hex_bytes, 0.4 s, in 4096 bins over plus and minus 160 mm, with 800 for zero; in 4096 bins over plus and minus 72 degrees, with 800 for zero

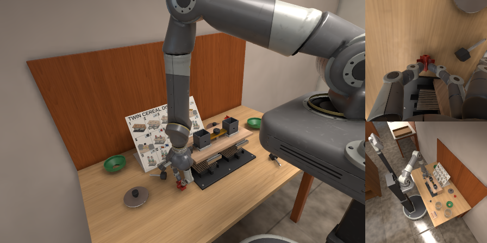R -57 622 606, -5 100 7, -64 -8 77, 8, tips 0 -17 176, 30 124 158, 0 14 178, -30 125 157. Base. Camera 678, -4 48 88, 100 8 0

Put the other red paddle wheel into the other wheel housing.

8018027EE8008007F9FFF8008418008008008008007AA802800800800800800800
